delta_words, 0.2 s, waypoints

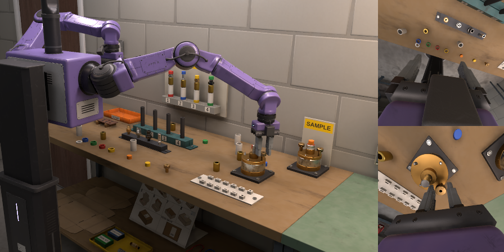R 295 540 1421, 0 100 0, 97 0 25, 31. L -333 339 1757, 0 100 0, 85 0 -53, 94. Base. Camera 646, 1 30 95, 100 -2 0

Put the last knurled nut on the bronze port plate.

R left 1 up 20 ccw 1 L right 0 B500500500
